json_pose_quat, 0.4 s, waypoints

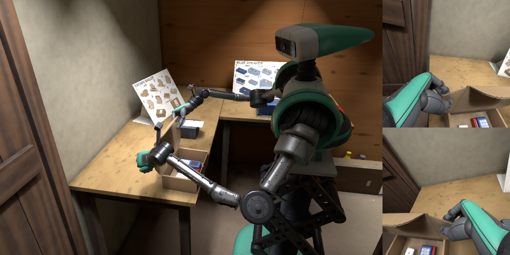R 570 -85 974, -4 75 -65, 97 -12 -20, 2, tips 15 38 125, 21 54 126, 4 56 125, -12 53 122, -28 53 110. L 565 211 974, 1 -76 -65, -97 -17 18, 2, tips 15 -36 125, 21 -54 125, 4 -53 125, -12 -52 122, -27 -54 109. Base. Camera 160 996 1572, 26 -85 -46, -96 -29 -1
{"right": {"position": [0.570, -0.085, 0.974], "rotation": [0.337, -0.707, -0.572, -0.243], "gripper": 0.002, "thumb": [0.015, 0.038, 0.125], "index": [0.021, 0.054, 0.126], "middle": [0.004, 0.056, 0.125], "ring": [-0.012, 0.053, 0.122], "little": [-0.028, 0.053, 0.110]}, "left": {"position": [0.565, 0.211, 0.974], "rotation": [0.327, 0.718, -0.556, 0.260], "gripper": 0.002, "thumb": [0.015, -0.036, 0.125], "index": [0.021, -0.054, 0.125], "middle": [0.004, -0.053, 0.125], "ring": [-0.012, -0.052, 0.122], "little": [-0.027, -0.054, 0.109]}, "base": [0.000, 0.000, 0.000]}

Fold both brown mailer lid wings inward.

{"right": {"position": [0.596, -0.097, 0.974], "rotation": [0.336, -0.710, -0.569, -0.245], "gripper": 0.000, "thumb": [0.020, 0.073, 0.106], "index": [0.019, 0.035, 0.117], "middle": [0.005, 0.046, 0.121], "ring": [-0.011, 0.048, 0.120], "little": [-0.028, 0.051, 0.109]}, "left": {"position": [0.594, 0.199, 0.974], "rotation": [0.329, 0.716, -0.559, 0.258], "gripper": 0.000, "thumb": [0.019, -0.070, 0.109], "index": [0.020, -0.038, 0.118], "middle": [0.005, -0.045, 0.120], "ring": [-0.011, -0.048, 0.119], "little": [-0.027, -0.051, 0.109]}}
